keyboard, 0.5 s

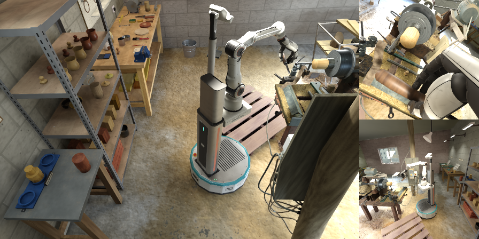R 791 977 1551, 1 100 2, 99 -1 -13, 26, tips 22 38 176, 30 86 178, 6 85 177, -17 82 172, -39 84 155. Base. Camera 1387, -4 72 69, 100 5 0

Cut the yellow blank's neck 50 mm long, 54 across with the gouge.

> w1 x15
